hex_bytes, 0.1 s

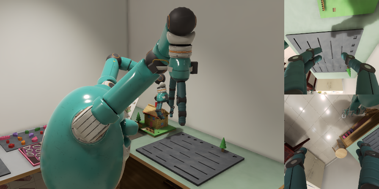R 99 264 748, 0 100 0, -1 0 100, 126, tips 0 -75 146, 12 74 147, -12 74 147. L 151 630 1669, 18 94 -28, 85 -1 53, 50, tips 0 34 145, 12 -33 146, -12 -33 146. Base. Camera 789, 0 28 96, 100 0 0

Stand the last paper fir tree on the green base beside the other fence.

8008008008008008000008008008008008008008008008006EA8A587E7F380B7D49B7800800800800800800800800800800800800
